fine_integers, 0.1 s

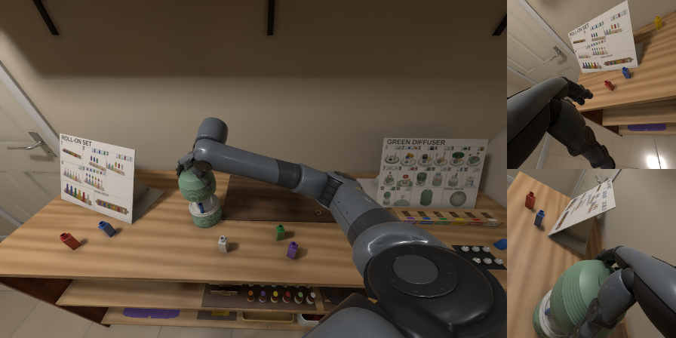R 613 -65 208, -1 0 -100, 87 50 -1, 96, tips 16 -16 119, 30 112 120, 6 116 118, -18 111 119. L 427 429 291, -1 1 -100, -100 0 1, 96, tips 17 13 122, 29 -106 123, 6 -107 125, -18 -107 121. Base. Head -27 38. Camera 127 -39 612, 70 -36 -62, -46 -89 0
61325,-6467,20752,-15742,-27089,112,9600,1643,-1608,11931,2972,11188,11978,560,11640,11772,-1836,11061,11918,42656,42858,29132,-22187,22202,161,9600,1695,1270,12194,2906,-10600,12348,560,-10692,12459,-1799,-10702,12099,0,0,0,-4767,6714

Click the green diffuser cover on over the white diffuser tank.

61248,-6636,18937,-15741,-27091,106,9600,1795,-42,12313,2974,10006,12369,560,11372,11822,-1936,10766,12007,42647,42816,29157,-22184,22198,163,9600,1695,1270,12195,2906,-10600,12348,560,-10692,12459,-1799,-10702,12099,3,-1,0,-4764,6714
